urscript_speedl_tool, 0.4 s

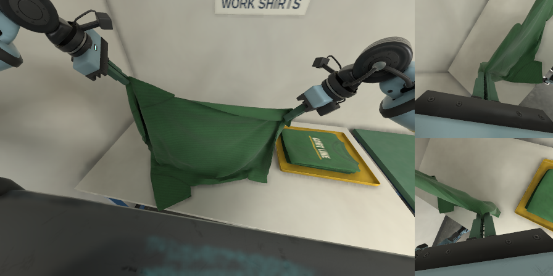R 266 271 361, -33 89 32, 87 16 47, 4. L -265 183 440, 26 84 48, 20 44 -88, 3. Base. Head 9 46. Camera 642, 0 72 70, 100 0 0

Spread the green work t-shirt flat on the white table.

speedl(in_tool([0.012, 0.050, 0.059, -0.05, 0.01, 0.05]), a=5) # right
rq_move(244) # right
speedl(in_tool([0.005, -0.019, 0.077, 0.03, -0.06, 0.04]), a=5) # left
rq_move(245) # left
set_base([0.000, 0.000, 0.000])
set_head([0.00, 0.00])
